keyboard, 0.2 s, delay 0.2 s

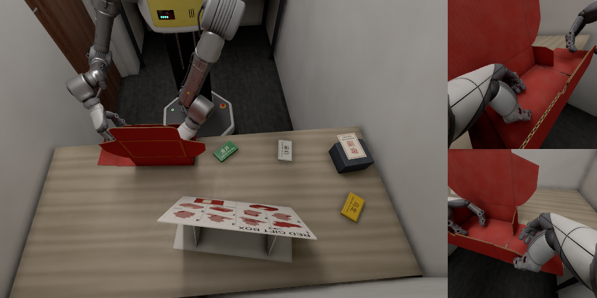R -438 836 553, 56 83 4, 1 4 -100, 44, tips 14 21 134, 24 81 135, 6 81 135, -11 81 131. L -224 876 502, -36 93 11, 47 8 88, 49, tips 13 -18 134, 25 -83 135, 6 -84 135, -11 -85 131. Base. Camera 899, -1 88 48, 100 1 0

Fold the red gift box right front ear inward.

R> d26 f2 s21 i3 e1 j1 x1
